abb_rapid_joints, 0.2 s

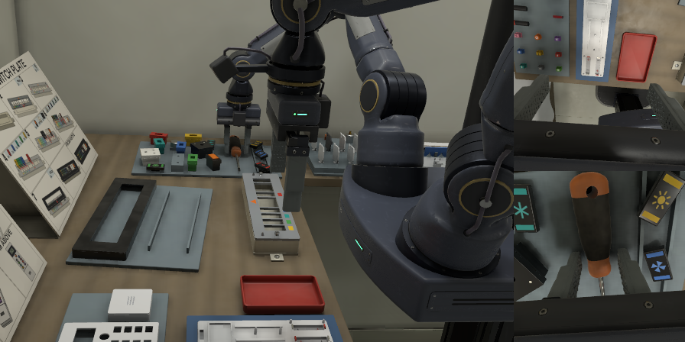R joints 76 38 49 103 -59 53 -88, 363 -472 29, 0 0 -100, -100 1 0, 40. L joints -22 2 -17 109 -20 72 12, 362 248 255, 0 0 -100, 0 -100 0, 110. Torso joints 506. Base. Camera 481 869 529, -12 -91 -38, -99 10 7
T_ROB_R: MoveAbsJ [75.5,37.8,48.7,102.9,-58.6,53.5,-87.7], vmax, fine, tool0;
T_ROB_R: g_MoveTo 39.9;
T_ROB_L: MoveAbsJ [-22.5,2.0,-16.9,109.3,-20.5,72.0,12.5], vmax, fine, tool0;
T_ROB_L: g_MoveTo 110.0;
Set_torso [505.7];
Set_base [0.0,0.0,0.0];

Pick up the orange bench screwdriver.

T_ROB_R: MoveAbsJ [75.2,38.2,48.0,103.3,-59.7,52.7,-87.2], vmax, fine, tool0;
Set_base [0.1,0.0,0.0];
